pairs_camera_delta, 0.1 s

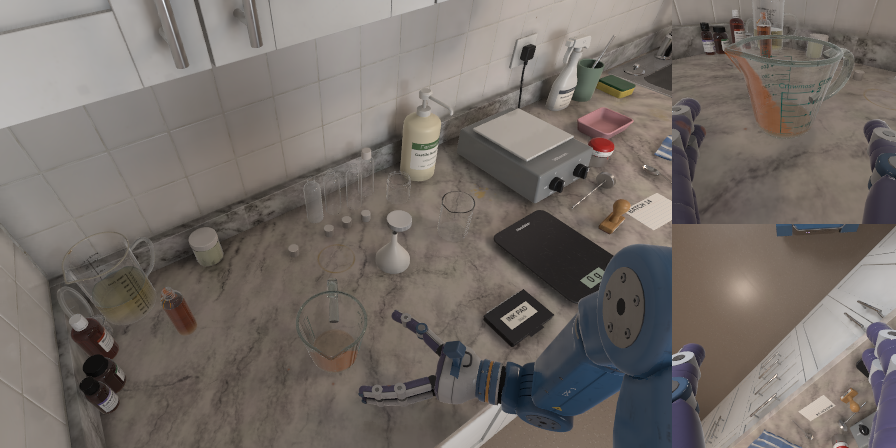R 744 59 402, 5 71 70, -97 -12 19, 126, tips 0 -75 146, 12 74 147, -12 74 147. L 82 213 666, -88 -10 46, 41 -66 63, 126, tips 0 75 146, 12 -74 147, -12 -74 147. Camera 1606, -5 -71 -70

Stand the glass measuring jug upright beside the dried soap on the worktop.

R: position x=+0 y=+0 z=+0 rotation rx=+0.1 ry=+0.0 rz=+0.0 | L: position x=+4 y=+2 z=-2 rotation rx=-0.3 ry=-0.3 rz=-0.3 thumb thumb_x=+0 thumb_y=+0 thumb_z=+0 index index_x=+0 index_y=+0 index_z=+0 middle middle_x=+0 middle_y=+0 middle_z=+0
